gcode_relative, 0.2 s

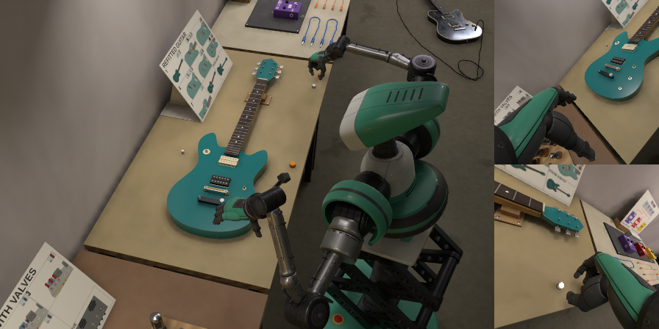R 588 -532 64, -1 -2 -100, 97 -25 -1, 17, tips 15 24 124, 16 70 126, 6 43 74, -10 40 66, -21 39 60. L 337 415 258, 0 0 -100, -100 0 0, 96, tips 15 12 123, 21 -106 124, 4 -106 125, -13 -107 122, -28 -104 102. Base. Camera -159 1073 1400, 39 -55 -74, -83 -55 -3

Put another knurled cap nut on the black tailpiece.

T1 G91 G1 X-0.2 Y0.2 Z-5.3
